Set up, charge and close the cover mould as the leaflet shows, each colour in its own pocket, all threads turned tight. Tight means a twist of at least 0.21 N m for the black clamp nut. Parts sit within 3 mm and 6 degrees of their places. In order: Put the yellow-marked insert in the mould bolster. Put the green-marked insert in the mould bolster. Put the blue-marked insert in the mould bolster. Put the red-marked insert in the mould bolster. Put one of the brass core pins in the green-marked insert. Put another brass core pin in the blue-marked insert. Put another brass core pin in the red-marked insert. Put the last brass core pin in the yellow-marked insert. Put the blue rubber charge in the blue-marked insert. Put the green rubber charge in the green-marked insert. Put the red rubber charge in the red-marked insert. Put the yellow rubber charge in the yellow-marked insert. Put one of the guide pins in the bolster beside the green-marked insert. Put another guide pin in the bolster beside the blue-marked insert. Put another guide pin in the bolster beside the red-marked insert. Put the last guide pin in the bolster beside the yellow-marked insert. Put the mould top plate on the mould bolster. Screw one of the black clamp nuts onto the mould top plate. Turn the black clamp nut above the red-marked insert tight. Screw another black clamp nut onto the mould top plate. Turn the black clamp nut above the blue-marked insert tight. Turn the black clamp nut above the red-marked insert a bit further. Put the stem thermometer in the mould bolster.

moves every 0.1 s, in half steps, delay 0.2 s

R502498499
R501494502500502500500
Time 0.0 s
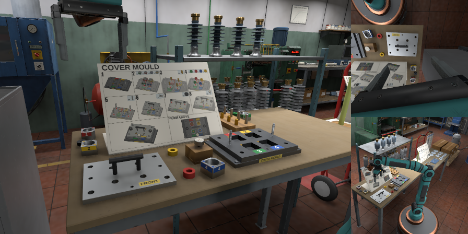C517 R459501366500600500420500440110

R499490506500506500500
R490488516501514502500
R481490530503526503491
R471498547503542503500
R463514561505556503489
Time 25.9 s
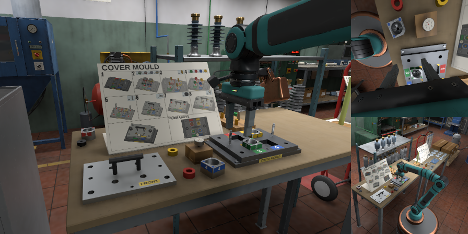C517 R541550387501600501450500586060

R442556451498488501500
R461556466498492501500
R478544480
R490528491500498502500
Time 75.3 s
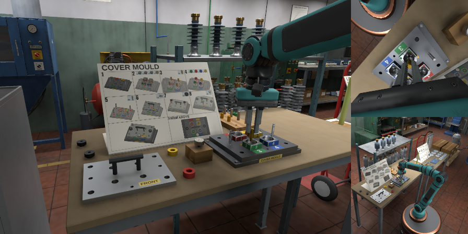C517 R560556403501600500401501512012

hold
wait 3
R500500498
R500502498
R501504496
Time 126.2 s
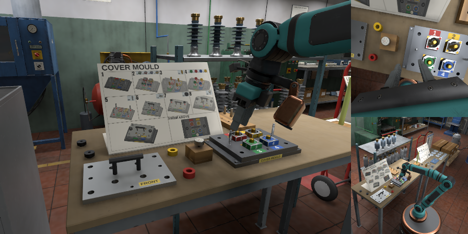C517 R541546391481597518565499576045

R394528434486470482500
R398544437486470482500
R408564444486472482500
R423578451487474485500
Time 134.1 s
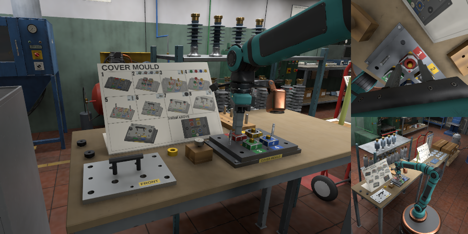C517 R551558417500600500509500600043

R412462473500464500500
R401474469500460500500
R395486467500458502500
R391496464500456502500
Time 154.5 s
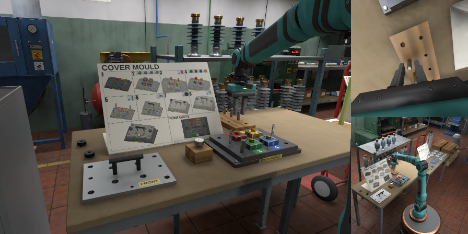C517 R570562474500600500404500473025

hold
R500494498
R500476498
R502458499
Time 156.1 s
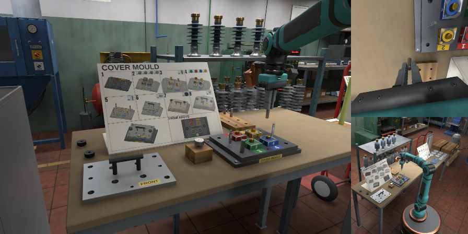C517 R592549444500600501418500443011

R509502375498470500500
R498504378500470500500
R485512390500472500500
R478520409500476500500
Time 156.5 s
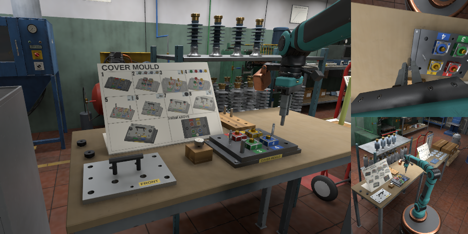C517 R595549423500600500430500429011

R477526433498484500500
R481526457498488500500
R489520477
R494514490
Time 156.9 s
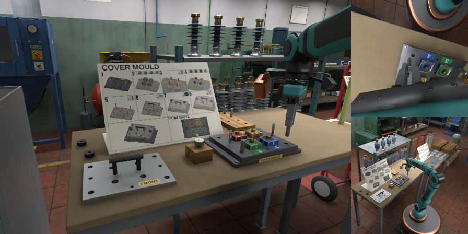C517 R591553410501600500439500421011

R499508496
hold
hold
hold
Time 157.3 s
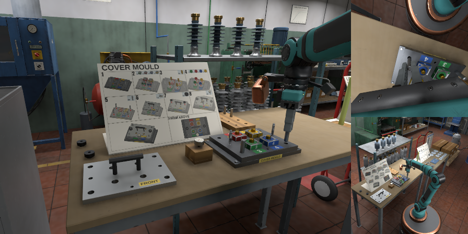C517 R590555409500600500440500420011

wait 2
R502502499
R502504499
R502508499
R500510498
R500512498
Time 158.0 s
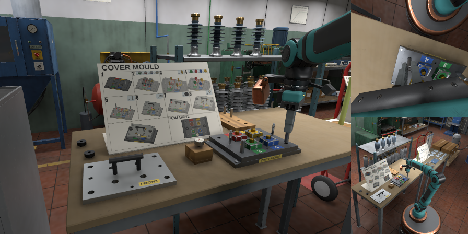C517 R590556409500600500440500420011

R500512498
R500512498
R500512498
R500512498
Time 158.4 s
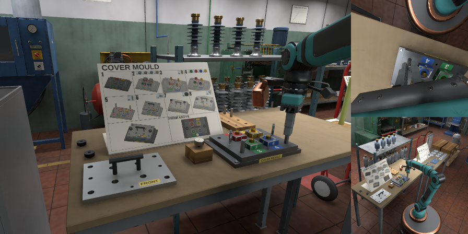C517 R590559409500600500440500420011

R502510499
hold
hold
R500500498
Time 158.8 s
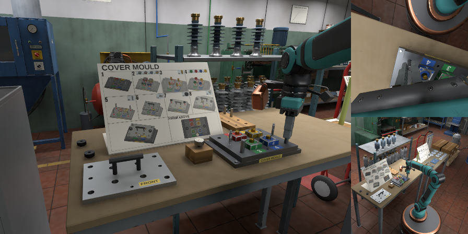C517 R590561409500600500440500420011

hold
hold
R500500498502500500512
hold
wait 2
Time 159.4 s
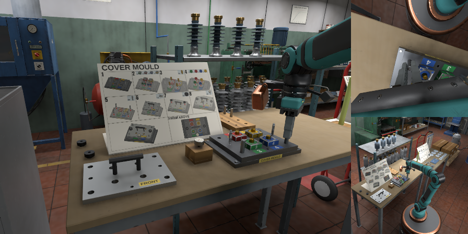C517 R590561409500600500440501420023

R500492498
R500482498
R499464506500498500500
R496446518500496500500
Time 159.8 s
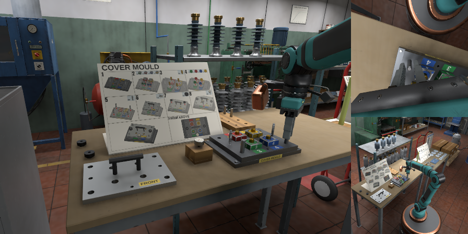C517 R590560409500600501440501420023

R489436537500492500500
R480432559500488502500
R473442582500484502500
R466456603500480500500
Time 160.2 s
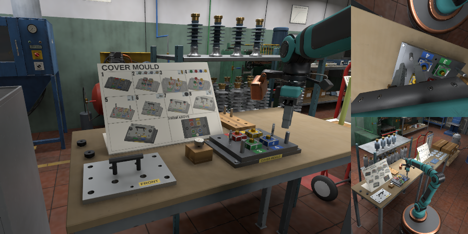C517 R589550414500600501444501417023

R463470615500478500503
R460480620500476500500
R459488622500476500500
R459494622500476500500
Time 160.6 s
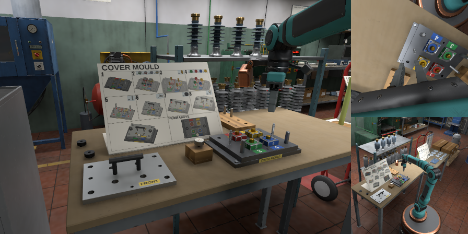C517 R582544434500600500455500411026

R459498622500476500500
R457502621502476500500
R457506621502476500500
R458512619502476500500
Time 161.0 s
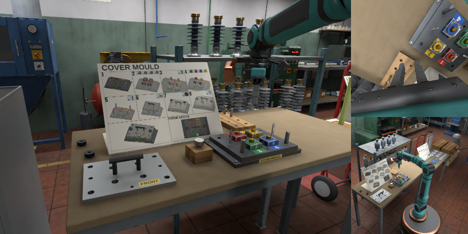C517 R575543456500600500468500405026

R461522614500478500500
R466534603502480500500
R473540582502484500500
R478542559502486500500
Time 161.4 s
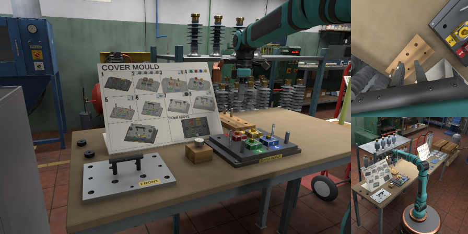C517 R569546474500600499480500402026

R486536534
R492526517
R499516504
hold
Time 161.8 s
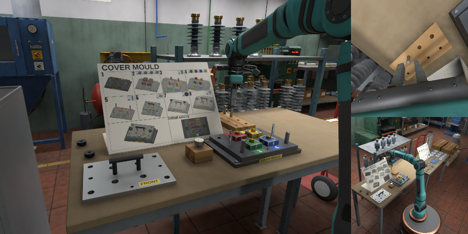C517 R565554485500600500488500401026

hold
hold
R499496498
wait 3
R500502498
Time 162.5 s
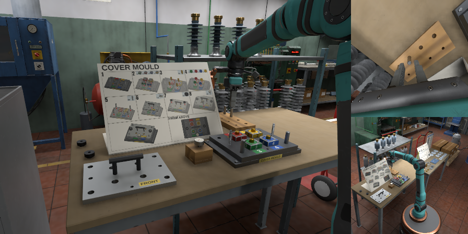C517 R565555485500600500488500401026

R499510498
R499522498
R499528498
R500528498
R500522498
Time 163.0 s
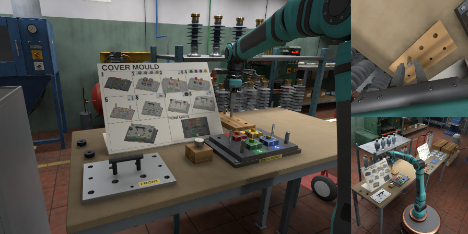C517 R565559485500600500488500401026

R500512498
hold
hold
R499498498500500500474
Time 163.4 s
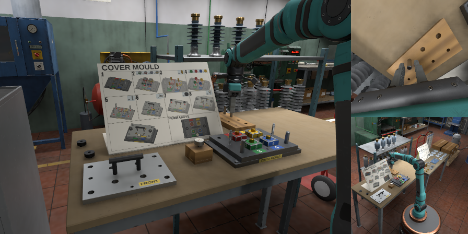C517 R565562485500600500488500401026

hold
hold
hold
R500494498
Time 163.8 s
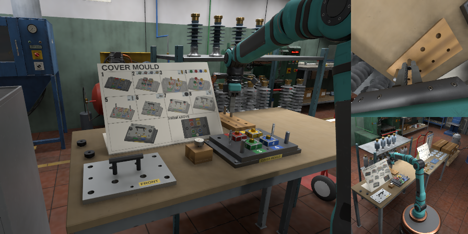C517 R565562485500600500488500401011

R500476498
R503458497
R511452490500498500500
R521458480500496500500
R540464462500494500500
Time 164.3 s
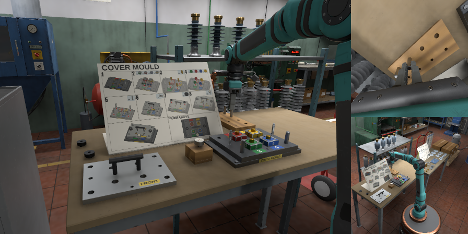C517 R565557485500600500488500401011

R554464443500492500500
R564466419500488500500
R564468400500486500500
R552472385500486500500
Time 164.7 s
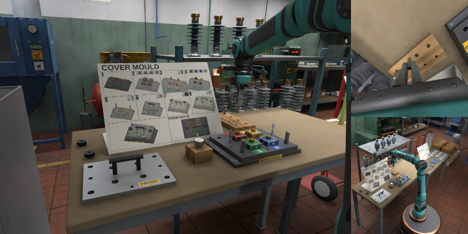C517 R574551476500600500493500400011

R537474377500486500500
R516478372498486500500
R498480370498486500500
R475484371498486500500
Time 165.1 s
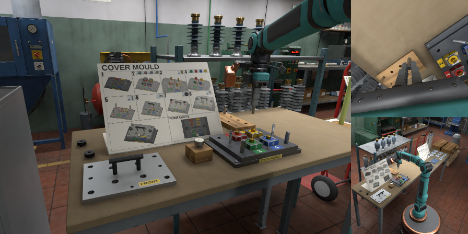C517 R581547456500600501502501400011

R457486375500486500500
R439490385500486500500
R424494394500486500500
R408498409498486500500
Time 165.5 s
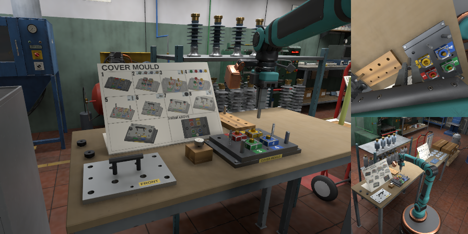C517 R575545434500600501511501401011

R395500424498486501500
R386502444500484502500
R382508460500486502500
R390520478500488502500
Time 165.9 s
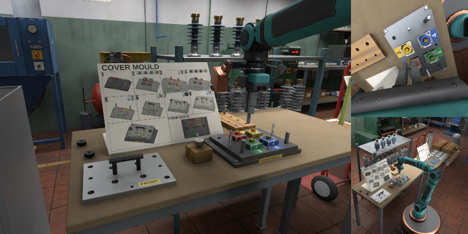C517 R558545420501600500520500402011

R406532490500490502500
R434540499500492502500
R459540501
R481532502
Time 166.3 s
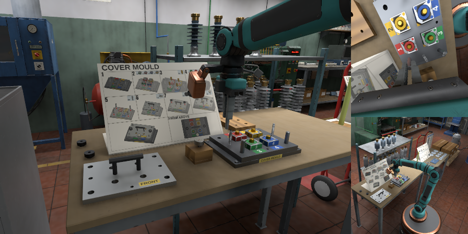C517 R541550418501600500526500403011

R492522500
hold
hold
hold
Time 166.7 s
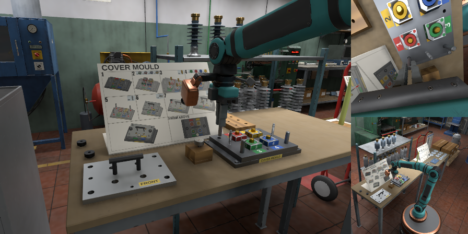C517 R539555418500600500527500404011

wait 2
R500500500
R500502500
R500504500
R500508498
R500510498
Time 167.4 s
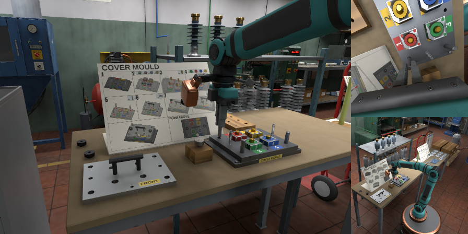C517 R538556418500600500527500404011

R500512498
R500512498
R500512498
R500512498
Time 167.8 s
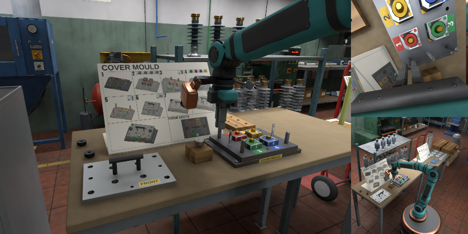C517 R538558418500600500527500404011

R500512498
R500508498
R500504498
hold
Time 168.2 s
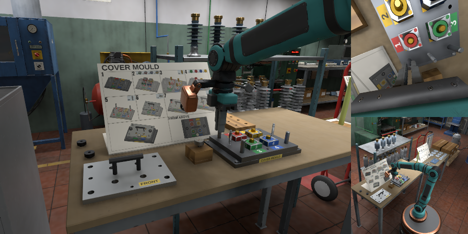C517 R538561418500600500527500404011

hold
R500500498500500500512
hold
hold
hold
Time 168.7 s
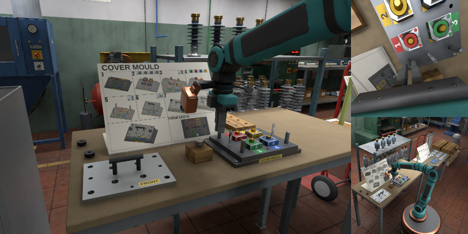C517 R538561418500600500527500404023

R502492499
R502482499
R511466498
R523452499500498500500
R549448503
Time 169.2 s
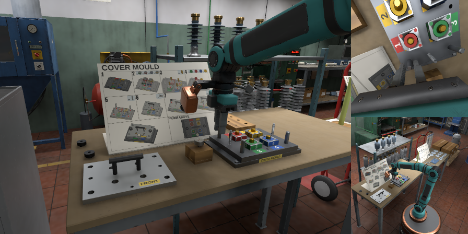C517 R538559418500600500527500404023

R573452511500498500500
R595464524500496500500
R608474540
R610484557500496500500
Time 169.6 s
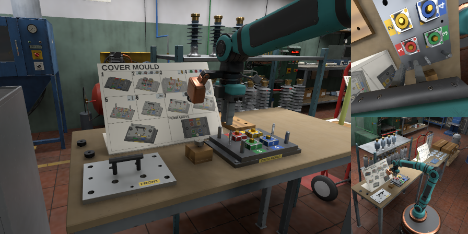C517 R547551419500600500528500404023

R606490574500496498500
R594492590500496498503
R583494604500496498500
R568496614500496498500
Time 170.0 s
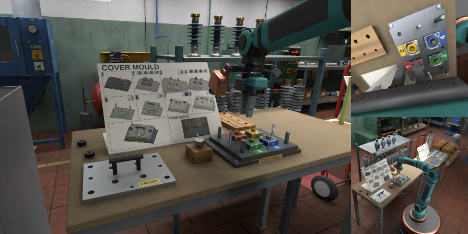C517 R566548430499600500531500405023

R554498621500494498500
R536498628
R521500630500494498500
R504502630
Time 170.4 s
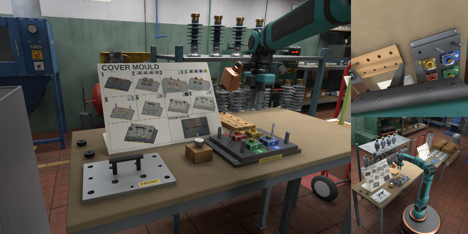C517 R577548450499600500533500406026

R488504629502496499500
R469504624502496499500
R450504616502494500500
R435508604
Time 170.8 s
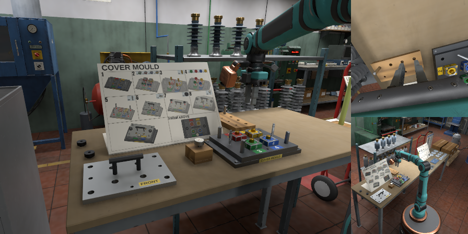C517 R578548470500600499535499406026

R426514587502496500500
R431520568
R442524546502496500500
R461522526
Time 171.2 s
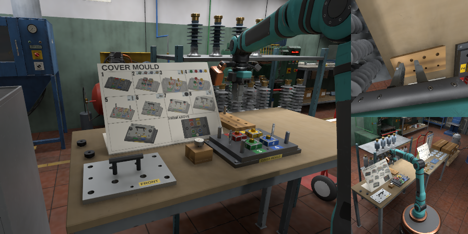C517 R567551492500600500538500408026

R479518510
R493512503
R498506500500500500500
hold
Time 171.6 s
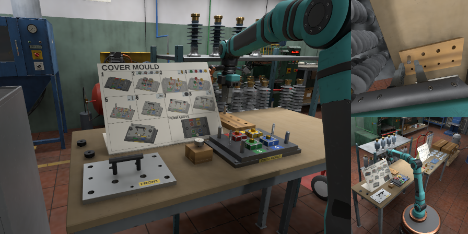C517 R560555497500600500540500408026

hold
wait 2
R501502496
R500508498
R500520498
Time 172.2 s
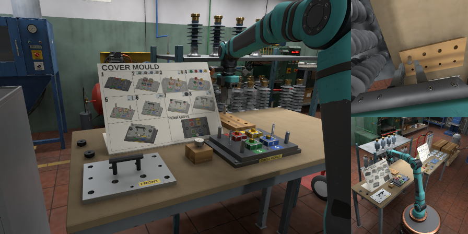C517 R560556497500600500540500408026

R500528498
R501528496
R500520498
R500510498
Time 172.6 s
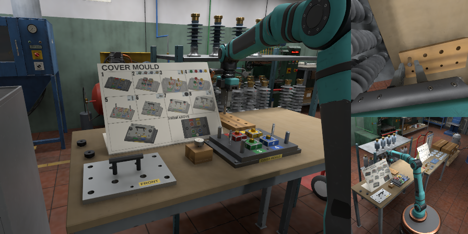C517 R560560497500600500540500408026

hold
hold
R499498496500500500474
hold
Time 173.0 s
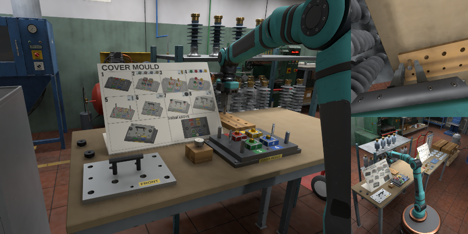C517 R560562497500600500540500408026

hold
R500496498
hold
hold
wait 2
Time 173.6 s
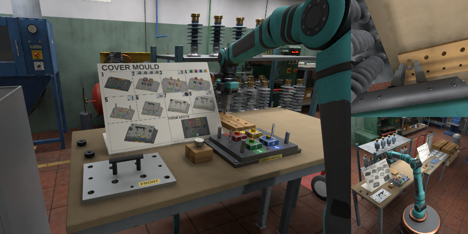C517 R560562497500600500540500408011

R499494498
R499476498
R501458496
R512452493
R526456486
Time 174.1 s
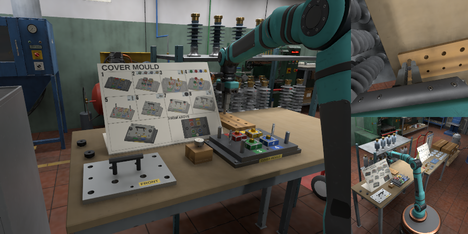C517 R560560497500600500540500408011

R546462470
R562464453
R575466427
R577470407
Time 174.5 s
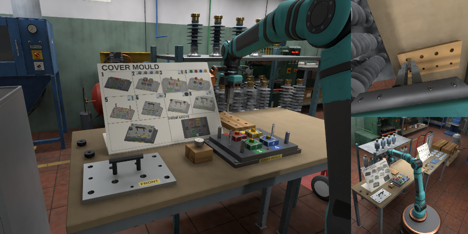C517 R566553494500600500540500408011

R569478391
R559484380
R544490373
R533494368
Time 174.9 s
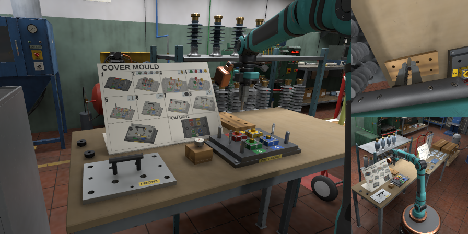C517 R578549478499600500540500408011

R519498367
R504502367
R489510378
R478516392
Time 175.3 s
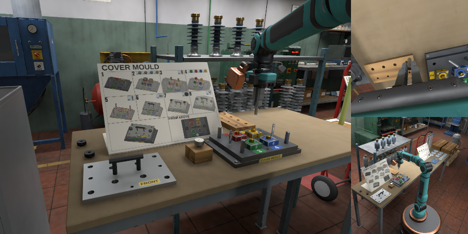C517 R584549455500600500540500408011

R474524420
R476526445
R484522472
R493516486
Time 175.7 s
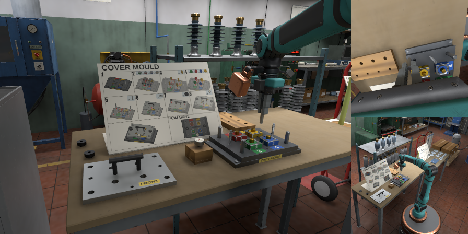C517 R580552438500600500540500408011

R499508496
hold
hold
hold
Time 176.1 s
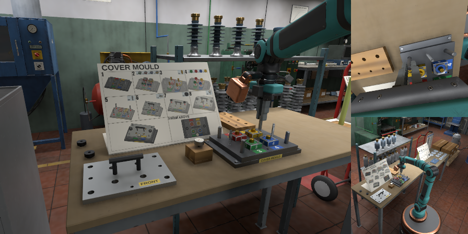C517 R579555435500600500540500408011

hold
R499500498
R499502498
R500504498
R500508498
R500510498
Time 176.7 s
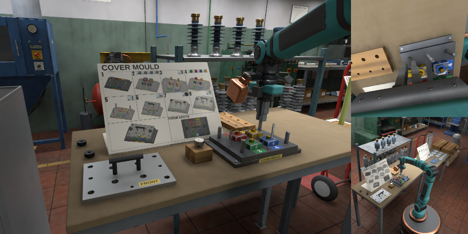C517 R579556435500600500540500408011

R500512498
R500510498
R500512498
R499512498
